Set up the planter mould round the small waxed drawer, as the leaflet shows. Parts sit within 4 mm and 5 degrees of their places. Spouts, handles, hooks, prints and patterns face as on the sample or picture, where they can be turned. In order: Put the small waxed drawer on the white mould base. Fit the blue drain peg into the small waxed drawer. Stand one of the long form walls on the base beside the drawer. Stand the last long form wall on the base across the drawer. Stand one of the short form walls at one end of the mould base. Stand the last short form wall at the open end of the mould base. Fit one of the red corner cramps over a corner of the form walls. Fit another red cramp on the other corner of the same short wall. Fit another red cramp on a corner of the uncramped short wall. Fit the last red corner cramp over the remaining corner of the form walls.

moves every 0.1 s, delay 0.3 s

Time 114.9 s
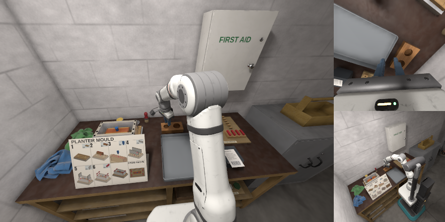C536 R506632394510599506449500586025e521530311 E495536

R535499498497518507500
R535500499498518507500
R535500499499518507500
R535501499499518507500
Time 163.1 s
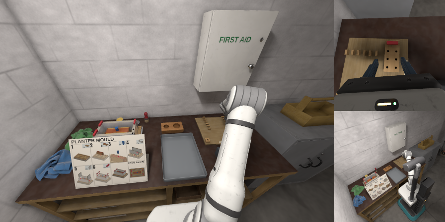C536 R632647406555583508514499401064e565550331 E495536

R510500500
hold
hold
R500499500
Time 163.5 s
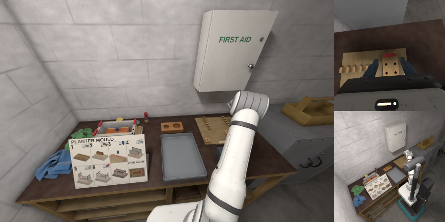C536 R643648405555583503506499400064e571555333 E495536

hold
hold
hold
R503506500
R507514500
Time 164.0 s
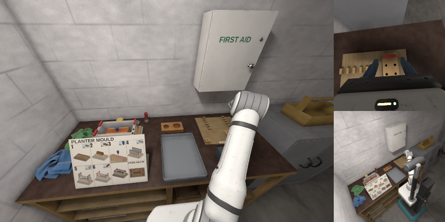C536 R643648405555583503506499400064e571555333 E495536

R512524500
R515530501
R514530501
R510526501
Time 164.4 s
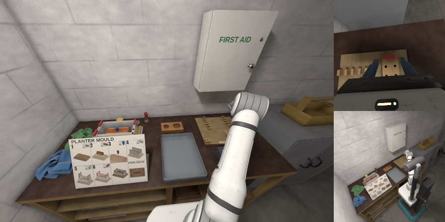C536 R645653406555583503506499400064e573558334 E495536

R505517500
R503510500
hold
R500501500
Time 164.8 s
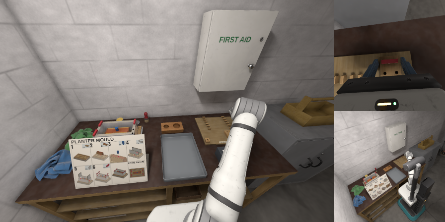C536 R650664406555583503506499400064e577564338 E495536

hold
R500500500500500500460
R500500500500500500460
R500500500500500500460
R500499500500500500460
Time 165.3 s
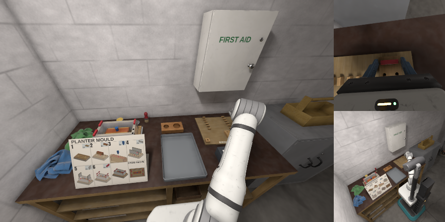C536 R650665406555583503506499400064e577565338 E495536

R500499500500500499490
R500499500500500499490
R500500500500500500490
hold
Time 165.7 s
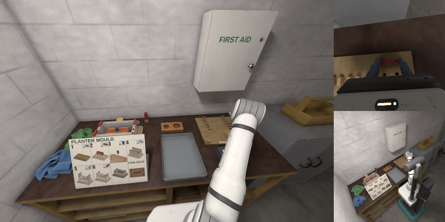C536 R650665406555583503506499400052e577565338 E495536

R500500499
hold
hold
hold
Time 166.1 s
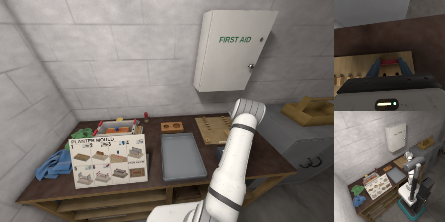C536 R650665406556583503506499400051e577565338 E495536

hold
R500494500
R499487500
R495478500501498500500
R488474500500495500500
R478474499500490500500
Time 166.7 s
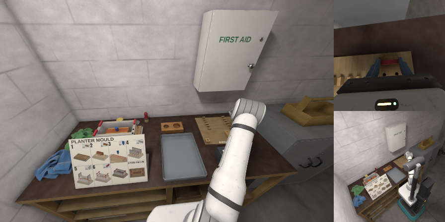C536 R650662406556583503506499400051e577564337 E495536

R468478499500486500500
R461483498500482500500
R457485498500480500500
R455487498500480500500
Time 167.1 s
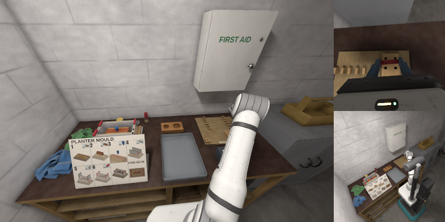C536 R642653406555583510519500402051e571554332 E495536

R455487498500480500500
R455487499500480501500
R455487499500480501500
R455487498499480500500
